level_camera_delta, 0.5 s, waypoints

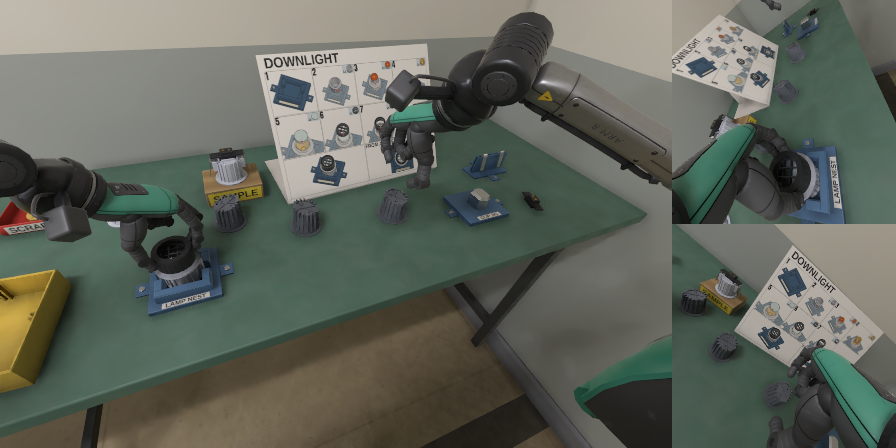R 113 263 403, -1 100 3, -37 -3 93, 37, tips 15 11 112, 15 82 112, 6 44 74, -10 40 66, -21 39 59. L -234 360 308, 0 100 -1, -64 -1 -77, 50, tips 17 -13 124, 24 -78 125, 6 -78 125, -10 -43 56, -22 -42 51. Base. Camera 1285, 3 69 73, 100 -5 0

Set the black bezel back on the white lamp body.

R500501501500500500501t500500500i500500501m500500500r500500500l500500500 L497502499501614499485t500465491i498515498m500516495r500501500l501501501 B500500500
